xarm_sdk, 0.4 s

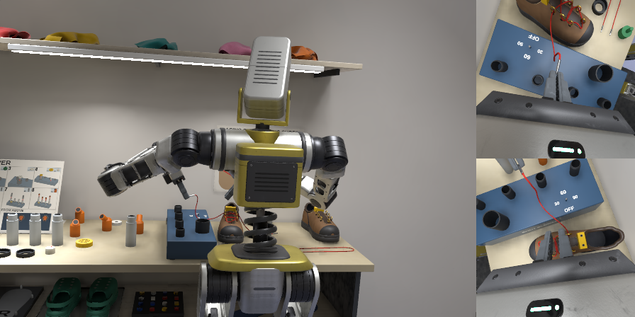R 483 31 172, 13 58 -80, 99 -12 7, 13. L 454 201 175, 9 -47 -88, -99 -16 -1, 2. Base. Camera -1253 268 554, 98 -15 -13, -15 -99 6
right.set_servo_cartesian([482.7, 30.6, 172.0, 175.2, -36.2, 85.8])
right.set_gripper_position(100)
left.set_servo_cartesian([454.5, 200.6, 175.0, -179.1, -28.4, -81.1])
left.set_gripper_position(18)
base.move(0.0, 0.0, 0.0)

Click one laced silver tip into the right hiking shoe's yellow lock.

right.set_servo_cartesian([489.9, 39.6, 179.5, 170.5, -43.2, 89.8])
left.set_servo_cartesian([480.0, 150.0, 164.0, -174.5, -41.8, -92.5])
left.set_gripper_position(1)
base.move(-0.1, 0.0, 0.0)
